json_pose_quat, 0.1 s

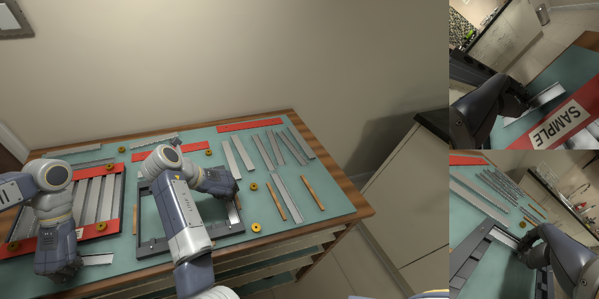R 461 -27 900, 1 -12 -99, 15 -98 12, 8, tips 14 36 124, 24 59 126, 6 59 125, -10 41 60, -22 41 53. L 300 349 888, 0 -1 -100, 100 1 0, 0, tips 15 -40 124, 24 -53 125, 7 -53 125, -10 -40 61, -21 -40 55. Base. Camera 113 -4 1456, 69 -6 -72, -8 -100 0
{"right": {"position": [0.461, -0.027, 0.900], "rotation": [0.062, 0.995, 0.073, 0.000], "gripper": 0.008, "thumb": [0.014, 0.036, 0.124], "index": [0.024, 0.059, 0.126], "middle": [0.006, 0.059, 0.125], "ring": [-0.010, 0.041, 0.060], "little": [-0.022, 0.041, 0.053]}, "left": {"position": [0.300, 0.349, 0.888], "rotation": [0.001, 0.703, 0.712, -0.004], "gripper": 0.000, "thumb": [0.015, -0.040, 0.124], "index": [0.024, -0.053, 0.125], "middle": [0.007, -0.053, 0.125], "ring": [-0.010, -0.040, 0.061], "little": [-0.021, -0.040, 0.055]}, "base": [0.000, 0.000, 0.000]}

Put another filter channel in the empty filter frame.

{"right": {"position": [0.464, -0.032, 0.921], "rotation": [0.060, 0.995, 0.074, 0.001], "gripper": 0.009, "thumb": [0.014, 0.035, 0.124], "ring": [-0.010, 0.041, 0.062], "little": [-0.021, 0.039, 0.057]}, "left": {"position": [0.300, 0.349, 0.887], "rotation": [0.001, 0.702, 0.712, -0.004], "thumb": [0.016, -0.050, 0.121], "index": [0.022, -0.047, 0.123], "middle": [0.006, -0.048, 0.123], "ring": [-0.010, -0.041, 0.059], "little": [-0.020, -0.040, 0.054]}}
